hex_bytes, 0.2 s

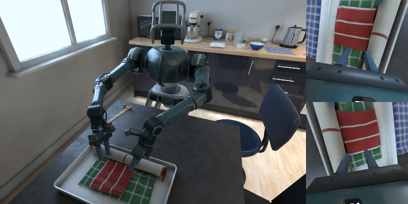R -224 637 534, 16 89 -42, -34 -35 -87, 44. L -83 635 484, -41 89 -20, 34 35 87, 44. Base. Camera 705, 0 54 84, 100 0 0

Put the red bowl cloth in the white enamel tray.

7D38136AD80080080098A7BF7E76A980080080099B800800800
